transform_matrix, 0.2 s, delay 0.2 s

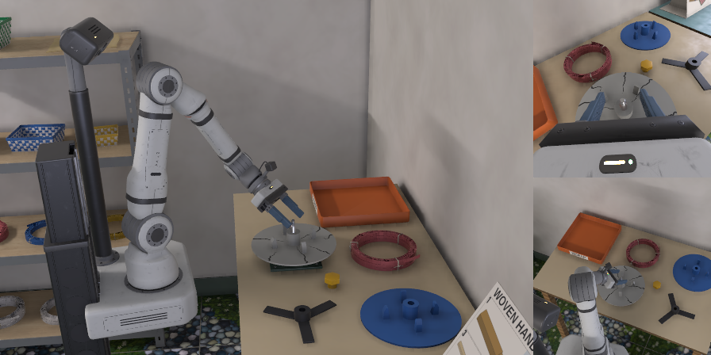R 474 -1 131, 58 -55 -60, -69 -72 0, 63. Base. Camera 45 -1660 1002, 19 90 -40, 97 -23 -4
matrix: 0.430 -0.692 0.580 0.474 -0.417 -0.722 -0.552 -0.001 0.801 -0.004 -0.599 0.131; gripper: 0.063
base: 0.000 0.000 0.000

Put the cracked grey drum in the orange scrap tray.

matrix: 0.431 -0.696 0.574 0.474 -0.422 -0.718 -0.554 0.000 0.798 -0.003 -0.603 0.121
